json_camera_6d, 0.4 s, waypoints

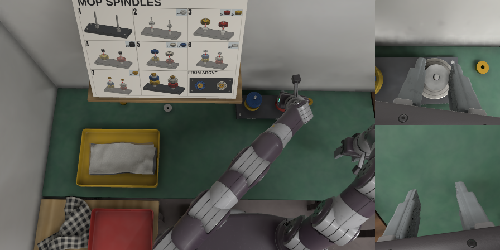R 550 107 1182, 0 33 94, -98 -18 7, 49. L 376 -109 1268, 12 -31 94, 98 18 -6, 33. Base. Camera 1287, -1 -32 -95
{"right": {"position": [0.550, 0.107, 1.182], "rotation": [-0.190, 0.927, -0.324, -0.982, -0.178, 0.065], "gripper": 0.049}, "left": {"position": [0.376, -0.109, 1.268], "rotation": [0.151, -0.933, -0.326, 0.982, 0.180, -0.061], "gripper": 0.033}, "base": [0.000, 0.000, 0.000]}

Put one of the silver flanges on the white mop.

{"right": {"position": [0.550, 0.107, 1.182], "rotation": [-0.182, 0.929, -0.324, -0.983, -0.171, 0.063], "gripper": 0.049}, "left": {"position": [0.376, -0.106, 1.276], "rotation": [0.151, -0.933, -0.327, 0.982, 0.181, -0.061], "gripper": 0.000}, "base": [0.000, 0.000, 0.000]}
